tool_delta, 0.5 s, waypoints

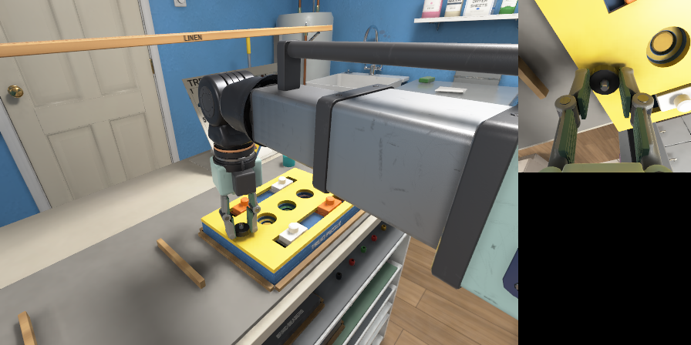R -46 317 405, 0 100 0, 92 0 39, 28. Camera 387, -2 46 89, 100 4 0

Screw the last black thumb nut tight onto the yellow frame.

R500500501500500594494
